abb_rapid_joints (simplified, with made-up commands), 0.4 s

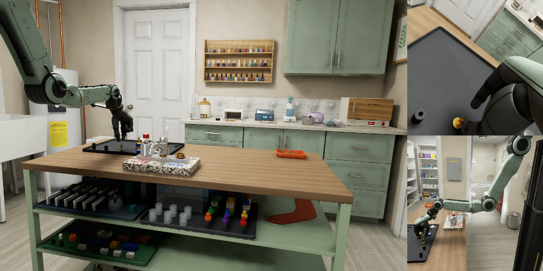R joints -5 18 77 2 -58 -2, 700 81 895, -1 1 -100, 99 13 -1, 12, tips 20 34 148, 20 78 150, 8 52 90, -13 49 79. Torso joints 796. Base. Camera -402 -769 1143, 93 34 -17, 34 -94 2
MoveAbsJ [-5.1,17.9,76.7,1.8,-58.0,-2.5], v10, fine, tool0;
g_MoveTo 11.7;
Set_thumb [19.8,34.4,148.4];
Set_index [20.4,78.3,150.1];
Set_middle [8.3,52.0,89.8];
Set_ring [-13.4,48.8,79.2];
Set_torso [796.5];
Set_base [0.0,0.0,0.0];

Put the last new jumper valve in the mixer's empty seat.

MoveAbsJ [-5.2,17.8,76.2,1.7,-57.0,-2.4], v10, fine, tool0;
g_MoveTo 11.8;
Set_thumb [19.7,34.3,148.4];
Set_index [20.2,77.9,149.3];
Set_middle [8.3,52.1,90.0];
Set_ring [-13.4,48.9,78.6];
